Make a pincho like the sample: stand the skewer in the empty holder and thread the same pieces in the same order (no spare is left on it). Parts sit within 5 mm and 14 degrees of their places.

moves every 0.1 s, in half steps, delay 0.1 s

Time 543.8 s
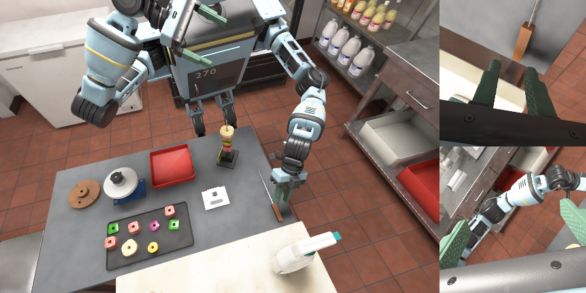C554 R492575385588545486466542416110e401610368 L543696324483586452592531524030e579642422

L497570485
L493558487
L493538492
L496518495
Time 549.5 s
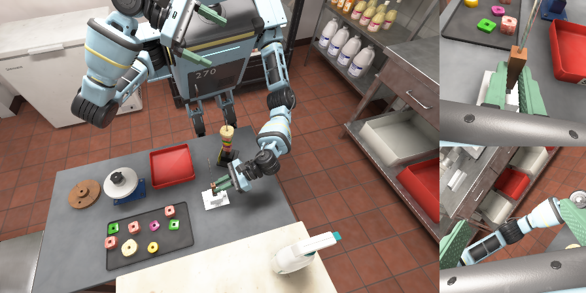C554 R492575385588545486466542416110e401610368 L483689337413544477475500597015e554661423

L500514500
L500516500
L499518502
L500522500
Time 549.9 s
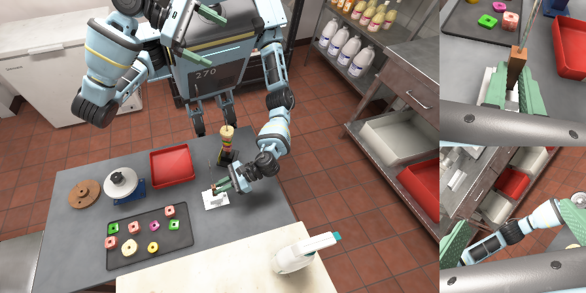C554 R492575385588545486466542416110e401610368 L483692337413544477475500597015e553662423

L500526500
L500520500
L500512500
L500508500
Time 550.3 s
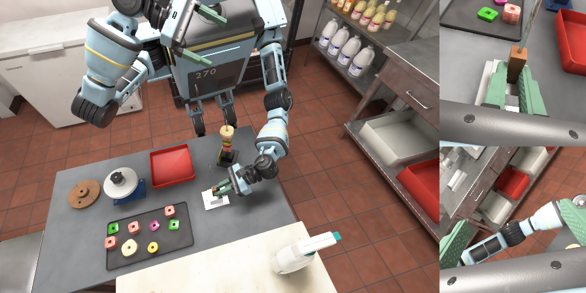C554 R492575385588545486466542416110e401610368 L483696337413544477475500597015e551662423

L500508500
L500506500
hold
hold
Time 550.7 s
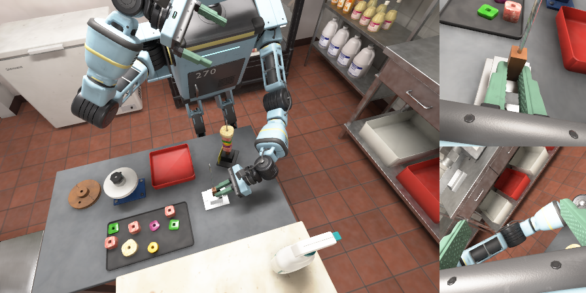C554 R492575385588545486466542416110e401610368 L483697337413544477475500597015e551662423

L500502500500500500529
hold
hold
hold
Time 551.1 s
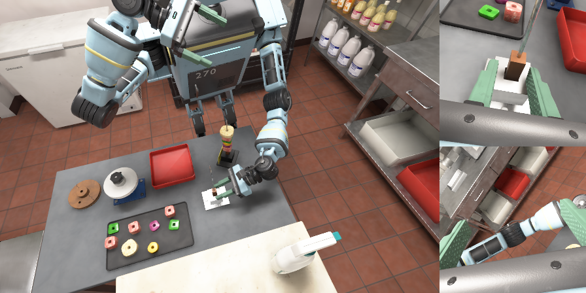C554 R492575385588545486466542416110e401610368 L483697337413544477475501597043e551662423

hold
hold
R495512493499502502460 L510496506500500500460
R486532480498508503460 L533484511501500498460
